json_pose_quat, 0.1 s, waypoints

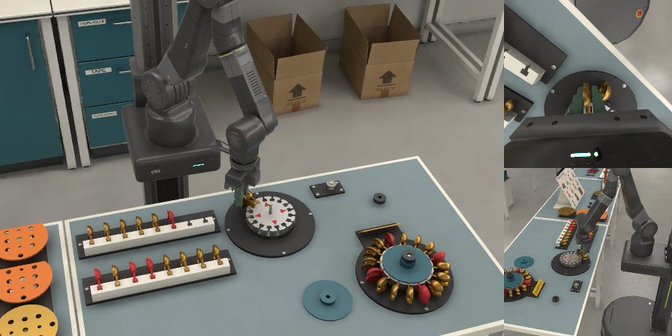R 407 124 39, -1 -2 -100, -72 69 0, 14. Base. Camera 1700 -256 1313, -72 23 -65, 27 96 3
{"arm": {"position": [0.407, 0.124, 0.039], "rotation": [0.009, 0.392, -0.920, 0.005], "gripper": 0.014}, "base": [0.000, 0.000, 0.000]}

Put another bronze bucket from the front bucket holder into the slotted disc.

{"arm": {"position": [0.406, 0.124, 0.023], "gripper": 0.000}}
